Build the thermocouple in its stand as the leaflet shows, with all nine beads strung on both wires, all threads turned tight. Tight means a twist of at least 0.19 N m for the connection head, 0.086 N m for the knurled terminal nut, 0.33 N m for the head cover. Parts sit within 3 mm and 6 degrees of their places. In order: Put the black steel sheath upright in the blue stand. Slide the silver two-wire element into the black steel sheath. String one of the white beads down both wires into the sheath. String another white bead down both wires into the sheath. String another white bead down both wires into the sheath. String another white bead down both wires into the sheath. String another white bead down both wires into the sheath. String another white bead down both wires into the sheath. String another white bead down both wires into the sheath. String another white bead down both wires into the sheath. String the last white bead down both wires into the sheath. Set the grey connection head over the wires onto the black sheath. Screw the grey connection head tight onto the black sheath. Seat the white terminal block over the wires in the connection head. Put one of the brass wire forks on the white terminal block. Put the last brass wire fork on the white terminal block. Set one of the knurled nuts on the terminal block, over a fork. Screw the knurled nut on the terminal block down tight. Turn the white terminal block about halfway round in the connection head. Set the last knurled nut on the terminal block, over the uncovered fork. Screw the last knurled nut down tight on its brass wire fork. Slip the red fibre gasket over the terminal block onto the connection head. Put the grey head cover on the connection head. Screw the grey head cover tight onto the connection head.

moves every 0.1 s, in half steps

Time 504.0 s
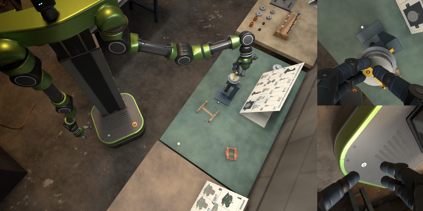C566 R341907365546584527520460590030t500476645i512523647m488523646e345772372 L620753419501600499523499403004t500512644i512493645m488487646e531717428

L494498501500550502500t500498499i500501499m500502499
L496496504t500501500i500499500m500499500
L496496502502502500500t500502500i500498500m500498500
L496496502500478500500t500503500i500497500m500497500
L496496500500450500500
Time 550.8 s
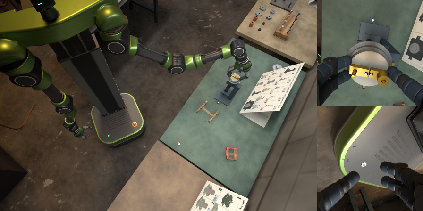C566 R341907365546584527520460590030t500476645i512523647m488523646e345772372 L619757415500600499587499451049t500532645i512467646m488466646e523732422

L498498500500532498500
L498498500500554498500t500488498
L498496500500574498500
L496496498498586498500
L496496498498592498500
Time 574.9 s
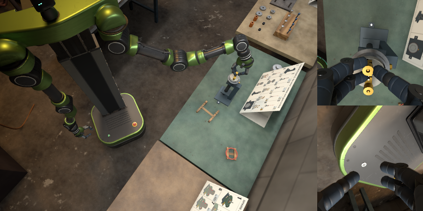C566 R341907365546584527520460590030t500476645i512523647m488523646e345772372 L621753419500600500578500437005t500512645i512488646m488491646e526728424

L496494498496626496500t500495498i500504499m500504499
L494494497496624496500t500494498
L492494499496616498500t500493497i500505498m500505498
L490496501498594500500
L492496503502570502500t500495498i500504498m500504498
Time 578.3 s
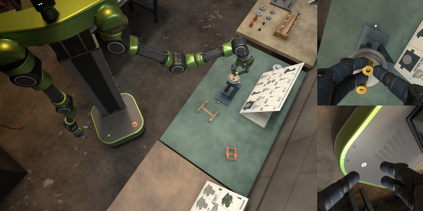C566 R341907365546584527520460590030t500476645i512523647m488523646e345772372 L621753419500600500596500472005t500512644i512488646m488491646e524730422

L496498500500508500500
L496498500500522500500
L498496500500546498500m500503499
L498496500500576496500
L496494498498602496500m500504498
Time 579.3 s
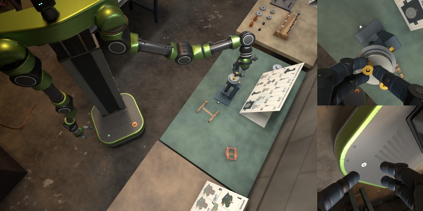C566 R341907365546584527520460590030t500476645i512523647m488523646e345772372 L620753418501600499518499402004t500511644i512488646m488492645e532717428

L494496503502554500500t500497499i500503499m500501500
Lt500501500i500501500m500500501
L496496504502502500500t500502500i500499500m500498500
L498496502500478500500t500503500i500497500m500497500
L498496500500446500500
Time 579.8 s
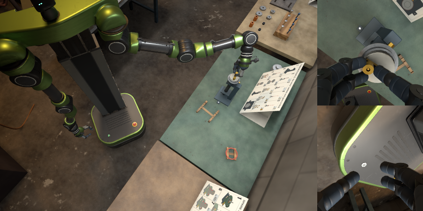C566 R341907365546584527520460590030t500476645i512523647m488523646e345772372 L620752419500600500508500400009t500514645i512485646m488490646e534711428

L498496498496412500500m500498500
L500494498496386500500
L502494500496374498500t500501500i500501500m500497500
L504496502496374498500t500502500i500501500m500496500
L502498502498384498500t500502501i500500501m500496501
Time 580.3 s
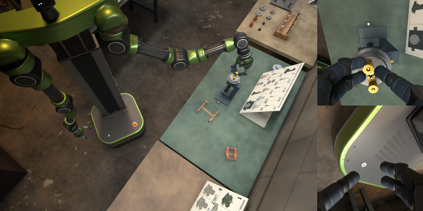C566 R341907365546584527520460590030t500476645i512523647m488523646e345772372 L620752419501600499572499431012t500515645i512485646m488487646e527726426

L500498504500406500500t500497501i500504501m500503501
L498500502502432500500t500497501m500503501
L498500504504458502500t500496500i500506500m500504500
L496502502t500495500i500506499m500505500
L496500502502500502500t500499500i500501499m500505500
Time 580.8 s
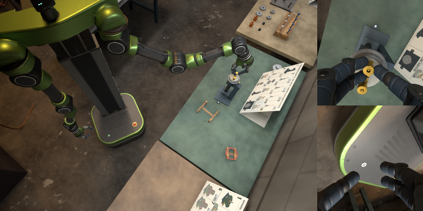C566 R341907365546584527520460590030t500476645i512523647m488523646e345772372 L621752419500600500596500472006t500513646i512489647m488490647e524730422

L496500500500520500500t500498499i500503499m500501499
L496498500500548498500t500494497i500505498m500503498
L498496500498578496500t500491496i500507497m500503497
L496496498498604496500t500493497i500505498m500503499
L496494498496618496500i500505498m500503499
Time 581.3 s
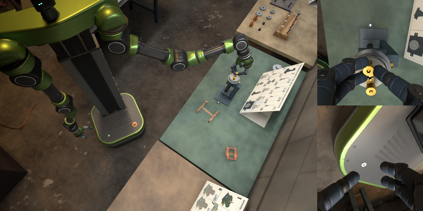C566 R341907365546584527520460590030t500476645i512523647m488523646e345772372 L621753419501600500573499432005t500512645i512489646m488490646e526728425

L494494497496622498500i500505498
L492494499498618500500t500493497i500506498m500505498
L490496501498602500500t500492497i500507498
L492496501500580500500
L494498501502552500500t500496499i500504499m500502499
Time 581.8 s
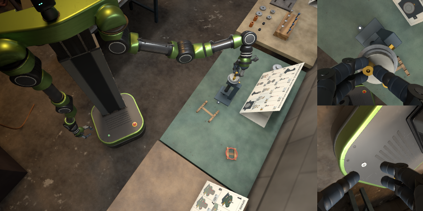C566 R341907365546584527520460590030t500476645i512523647m488523646e345772372 L620753419501600499508499400005t500512645i512489647m488490646e533714429

L496496502502528500500t500501500i500500499m500499500
L496496502502502502500t500502500i500499500m500498500
L496496502500478502500t500503500i500497500m500497500
L498496500498446500500t500503500i500497500m500496500
L498496500496412498500m500497500
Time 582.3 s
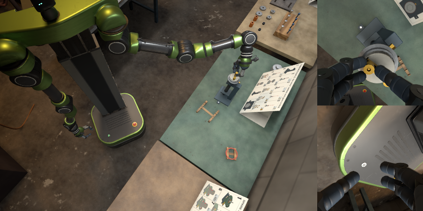C566 R341907365546584527520460590030t500476645i512523647m488523646e345772372 L620752419500600499519499402012t500515645i512486647m488487646e533713428

L500496498496386498500t500501500i500498500m500497500
L502494498496374498500t500501500
L504494498498374498500
L502496502498384498500
L500498502500406500500t500495500i500506499m500504500
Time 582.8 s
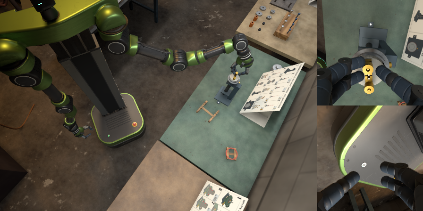C566 R341907365546584527520460590030t500476645i512523647m488523646e345772372 L621752419501600499586498450015t500517645i512485647m488485646e525728425

L498500504502432502500t500495500
L498500504502460502500i500505500
L496502502502480502500i500499500m500504500
L496502502502500500500t500498499i500501500m500501500
L496500500502518500500t500494498i500503499m500503499
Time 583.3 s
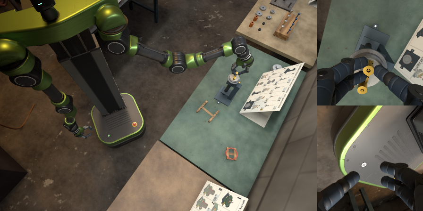C566 R341907365546584527520460590030t500476645i512523647m488523646e345772372 L621752419500600500596500471008t500513646i512488647m488488647e524730422

L496498500500546498500t500491496i500506497m500504498
L496496500498578498500i500506497m500505498
L496496500498604496500i500507497
L496494498498620496500
L494494497496622496500
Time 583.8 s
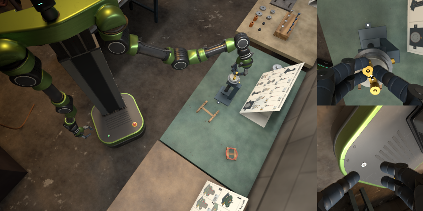C566 R341907365546584527520460590030t500476645i512523647m488523646e345772372 L620753419501600500567499426005t500511645i512490646m488490646e527726426

L492494499496618498500i500506498
L492496501498602500500
L492496501500580502500
L494496501502552502500t500496499i500503499m500502499
L494496503502528502500t500501500i500501500m500501500
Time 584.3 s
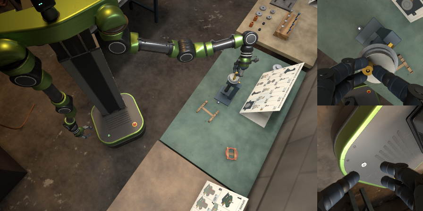C566 R341907365546584527520460590030t500476645i512523647m488523646e345772372 L620753419500600499505499400005t500511645i512489646m488489646e534711429

L496496504502502500500t500502500i500499500m500498500
L496496502500478500500t500503500i500497500m500497500
L498496500500446500500
L498496498498412500500
L500496496496386498500i500498500
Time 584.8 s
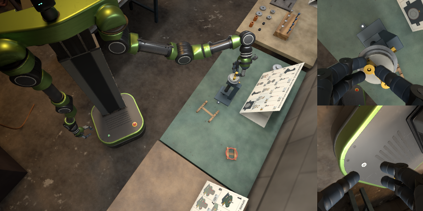C566 R341907365546584527520460590030t500476645i512523647m488523646e345772372 L620752419500600500534500406012t500515645i512486646m488487646e532716428

L502496498494374497500i500499500m500499500
L504496500496376496500
L504496502498384498500t500501500m500499500
L500498502502404500500t500496500i500504500m500503500
L498498502502432502500
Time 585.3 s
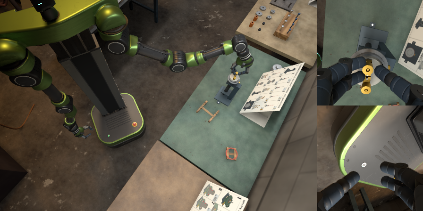C566 R341907365546584527520460590030t500476645i512523647m488523646e345772372 L621752419501600499589498455012t500515645i512486646m488486646e525730424

L496500502502460502500i500504500
L496500502502480502500t500501500i500499500m500504500
Li500498500
Lt500498499i500501499m500499500
Lt500494498i500505499m500500499
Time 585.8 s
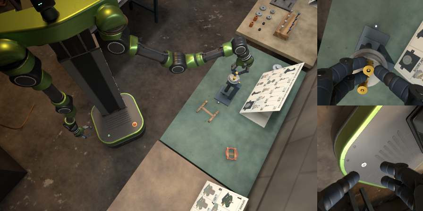C566 R341907365546584527520460590030t500476645i512523647m488523646e345772372 L621753419500600500596500472009t500514645i512487646m488490646e524730422

Lm500501499
Lt500496499i500503500
L496498502t500496499i500503499
L496498502500502500500t500495498i500505498m500503499
L496498502500514498500t500494498
L496498502500532498500
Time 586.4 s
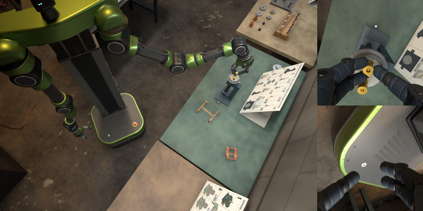C566 R341907365546584527520460590030t500476645i512523647m488523646e345772372 L621753419500600500596500472006t500512645i512489646m488490646e524730422

L496496500498562496500
L498496500498590496500m500503499
L496494498498610496500t500493497i500505498
L496494498498618496500t500492497i500506498m500504499
L494494497498618498500
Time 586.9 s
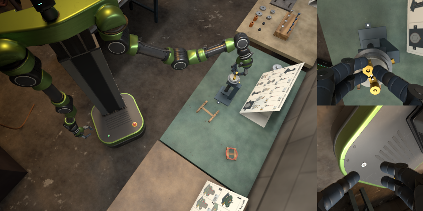C566 R341907365546584527520460590030t500476645i512523647m488523646e345772372 L620753419502600500561499421005t500511645i512489646m488490646e527725426

L492494499498610500500
L492496501500588502500
L494496501500564502500t500495498i500505498m500503499
L494496501502538502500t500498499i500502499m500501499
L496496504502516500500t500501500i500499500m500499500
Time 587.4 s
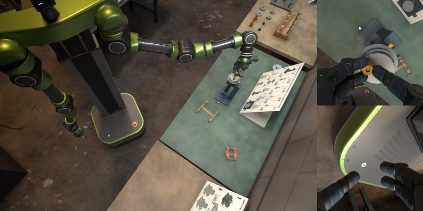C566 R341907365546584527520460590030t500476645i512523647m488523646e345772372 L620753419501600499508499400005t500511645i512488646m488490646e534712428

L496496502500490500500t500502500i500498500m500498500
L498496502500464500500t500503500i500497500m500496500
L498496500498430500500i500497500
L498496500496402500500
L500496498494382497500t500501500
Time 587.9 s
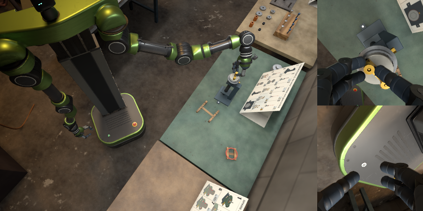C566 R341907365546584527520460590030t500476645i512523647m488523646e345772372 L620752419500600500536499407013t500515645i512485647m488486646e530719428

L502496500496376498500t500501500m500499500
L502496500498382498500t500501500
L502498502500394498500t500497500i500504500m500502501
L500498502502420500500t500496500i500505500m500503501
L498500504502448502500i500505500m500504501
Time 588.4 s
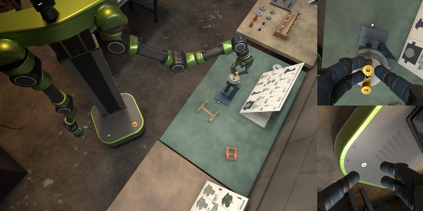C566 R341907365546584527520460590030t500476645i512523647m488523646e345772372 L621752419501600499590498456012t500515645i512486647m488486646e524730423

L496500504502472502500t500496500i500505500m500505500
L496500502502490500500t500499500i500501500m500501500
L496500502500510500500t500496498i500502498m500503498
L496500502500530500500t500493496i500504497m500505497
L496498500500560498500t500491496i500506497m500506497
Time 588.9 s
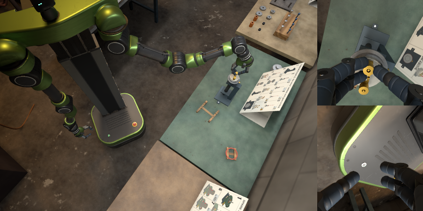C566 R341907365546584527520460590030t500476645i512523647m488523646e345772372 L621753419501600500594499466006t500512645i512489646m488489646e524730423

L496496500500588496500t500492497
L496494498498610496500i500505499
L496494498496620496500
L494494497496618498500
L492494499498610500500
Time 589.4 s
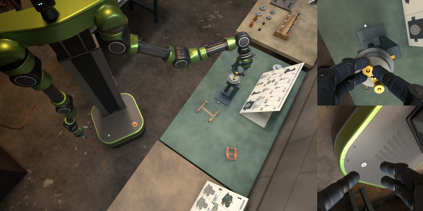C566 R341907365546584527520460590030t500476645i512523647m488523646e345772372 L620753419502600499547498412005t500511645i512490646m488490646e529722427

L492496501500588500500
L492496501502566502500t500495498i500504499m500503499
L494498503502538502500t500498500i500501500m500501500
L496496504502516502500t500501500i500499500m500499500
L496496502500490500500t500502500i500498500m500498500
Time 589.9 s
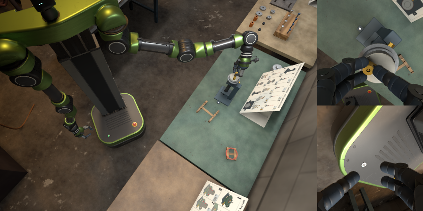C566 R341907365546584527520460590030t500476645i512523647m488523646e345772372 L620752419500600500504500400006t500512645i512489647m488489646e534711429

L498496502500464500500t500503500i500497500m500497500
L498496500498430500500m500497500
L500496498496400498500
L500496498494382497500
L502496498496376498500
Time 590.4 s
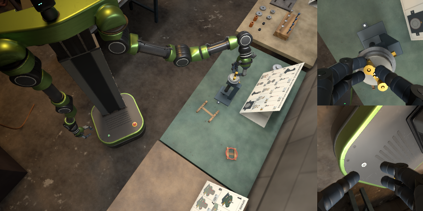C566 R341907365546584527520460590030t500476645i512523647m488523646e345772372 L620752419501600499552499415012t500515645i512486647m488486646e529723427

L502496500498382498500i500498500m500499500
L502498502500394498500t500497500i500504500m500503500
L500498502502420500500t500496500i500505500m500504500
L498498502502448502500t500496500
L496500502502472502500t500498500i500500499m500499500
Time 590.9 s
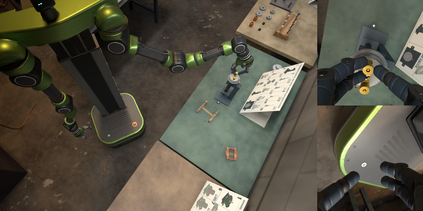C566 R341907365546584527520460590030t500476645i512523647m488523646e345772372 L621752419501600499593499464008t500513645i512488647m488487646e524730423

L496500502502490502500t500497499i500503499m500501500
L496500502500510500500t500494497i500505497m500504498
L496498500500530500500t500493497i500506498m500505498
L496498500500562498500t500495498i500504499m500503499
L496496498498590496500t500495498i500505499m500503499
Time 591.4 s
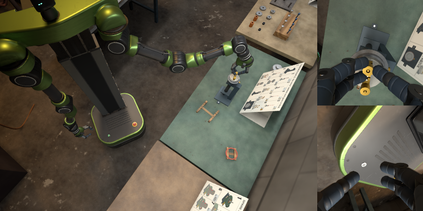C566 R341907365546584527520460590030t500476645i512523647m488523646e345772372 L621753419500600500593500462006t500512645i512490646m488489646e525730423

L496494498498610496500
L496494498496618496500t500494498i500505498m500504499
L494494497498616498500i500506498
L492496499498608500500t500493497m500505498
L492496501500588500500
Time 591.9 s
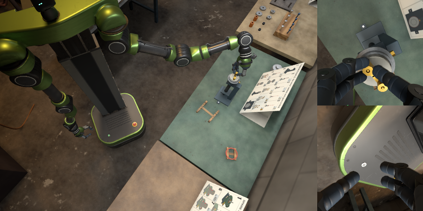C566 R341907365546584527520460590030t500476645i512523647m488523646e345772372 L620753419501600499540499408005t500512645i512490646m488489646e530719428

L492498501500566500500t500493497m500505498
L494498503502540500500t500496498i500503498m500503499
L496496504502516502500t500501500i500498500m500498500
L496496502502490502500t500505501i500494500m500495501
L498496502500464500500t500505501i500494501
